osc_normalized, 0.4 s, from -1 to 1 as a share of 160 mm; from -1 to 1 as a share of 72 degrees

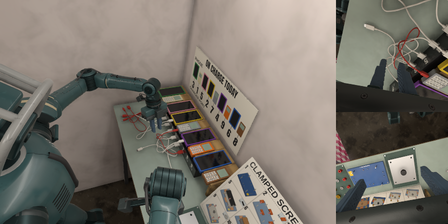R 362 -206 268, 0 0 -100, 0 100 0, 110. L 500 251 129, 8 -22 -97, 95 32 0, 23. Base. Camera 257 -405 866, 30 68 -67, 94 -33 9

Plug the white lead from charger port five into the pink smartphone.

[0.000, 0.000, 0.000, 0.000, 0.000, 0.000, -1.00, -0.292, 0.004, -0.133, -0.001, -0.004, -0.603, 0.58, 0.000, 0.000, 0.000]
